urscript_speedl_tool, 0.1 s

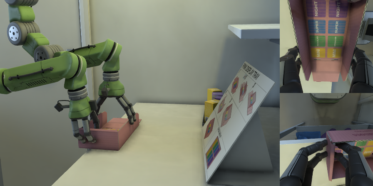R -177 370 1006, 15 99 9, 21 -12 97, 4, tips 18 -2 143, 18 19 144, -18 18 144, -18 -2 144. L -109 347 1157, 0 100 1, -97 0 24, 126, tips 19 76 145, 18 -77 145, -18 -76 145, -18 77 145. Base. Camera 405, -1 21 98, 100 2 0

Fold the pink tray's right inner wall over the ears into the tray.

speedl(in_tool([0.008, 0.002, 0.021, 0.00, 0.00, 0.00]), a=5) # right
rq_move(255) # right
set_thumb([0.000, -0.006, 0.011]) # right
set_index([0.000, 0.021, 0.022]) # right
set_middle([0.000, 0.010, 0.015]) # right
set_ring([0.000, -0.008, 0.019]) # right
speedl(in_tool([0.000, 0.000, 0.000, 0.00, 0.00, 0.00]), a=5) # left
rq_move(10) # left
set_thumb([-0.003, -0.023, 0.008]) # left
set_index([0.000, 0.044, 0.011]) # left
set_middle([0.000, 0.043, 0.008]) # left
set_ring([0.000, -0.042, 0.010]) # left
set_base([0.000, 0.000, 0.00])
